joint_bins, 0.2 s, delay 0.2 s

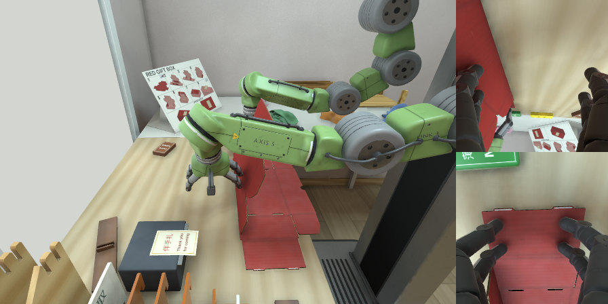R joints 5 -27 67 63 47 -131 -139, 445 -227 798, 0 0 -100, -100 -2 0, 69, tips 18 -43 146, 18 42 147, -18 43 147, -18 -43 147. L joints -4 9 52 40 72 -123 -126, 570 44 852, -3 -48 -88, 100 2 -4, 126, tips 18 74 147, 18 -69 148, -18 -75 147, -18 74 147. Torso joints 679. Base. Camera 528 568 1258, 0 -86 -51, -100 0 -1

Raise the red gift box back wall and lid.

128 128 128 128 128 128 128 147 128 128 128 128 128 128 128 128 128 128 128 128 109 128 129 128 96 120 145 255 128 128 128 128 127 127 128 128 128 128 128 128 128 128 128 128
